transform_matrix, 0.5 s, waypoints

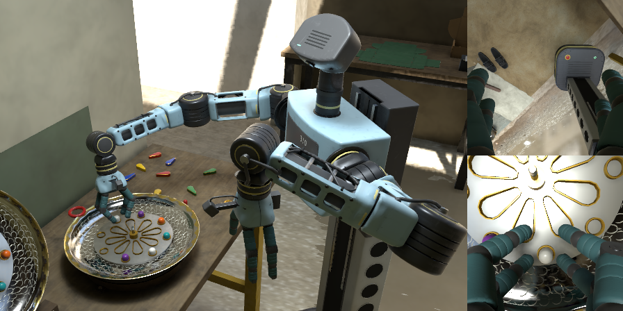R 600 -174 96, -9 26 -96, 94 34 0, 26, tips 19 -21 131, 19 21 131, -19 21 131, -19 -21 131. L 352 324 334, 0 0 -100, 0 -100 0, 112, tips 19 66 131, 19 -66 131, -19 -66 131, -19 66 131. Base. Camera 567 944 919, -24 -83 -50, -96 27 1
right matrix: -0.324 0.942 -0.090 0.600 0.905 0.336 0.261 -0.174 0.276 0.003 -0.961 0.096; gripper: 0.026; thumb: 0.019 -0.021 0.131; index: 0.019 0.021 0.131; middle: -0.019 0.021 0.131; ring: -0.019 -0.021 0.131
left matrix: 1.000 0.000 -0.003 0.352 0.000 -1.000 -0.001 0.324 -0.003 0.001 -1.000 0.334; gripper: 0.112; thumb: 0.019 0.066 0.131; index: 0.019 -0.066 0.131; middle: -0.019 -0.066 0.131; ring: -0.019 0.066 0.131
base: 0.000 0.000 0.000

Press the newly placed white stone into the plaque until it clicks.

right matrix: -0.322 0.942 -0.097 0.601 0.907 0.336 0.253 -0.174 0.270 -0.006 -0.963 0.102; gripper: 0.019; thumb: 0.019 -0.017 0.131; index: 0.019 0.017 0.131; middle: -0.019 0.017 0.131; ring: -0.019 -0.018 0.131
left matrix: 1.000 0.000 -0.002 0.353 0.000 -1.000 -0.001 0.325 -0.002 0.001 -1.000 0.334
